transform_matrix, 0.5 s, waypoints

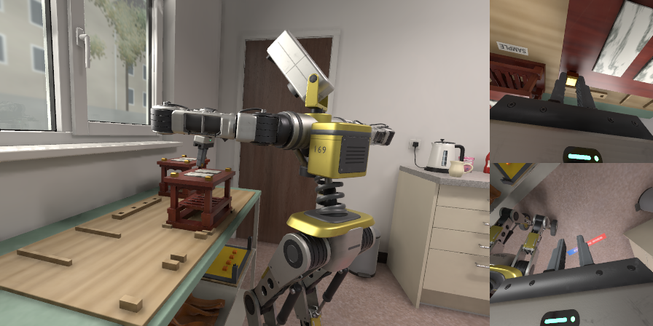R 300 -341 241, 0 1 -100, 42 -91 -1, 22. L 417 281 216, 13 12 -98, -70 72 0, 20. Base. Camera -543 642 357, 85 -52 -13, -52 -85 5
right matrix: 0.906 0.423 0.001 0.300 0.423 -0.906 0.006 -0.341 0.003 -0.005 -1.000 0.241; gripper: 0.022
left matrix: -0.706 -0.696 0.130 0.417 -0.686 0.718 0.120 0.281 -0.177 -0.004 -0.984 0.216; gripper: 0.020
base: 0.000 0.000 0.000

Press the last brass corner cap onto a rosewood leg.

left matrix: -0.706 -0.696 0.129 0.417 -0.686 0.718 0.120 0.280 -0.177 -0.004 -0.984 0.203; gripper: 0.000
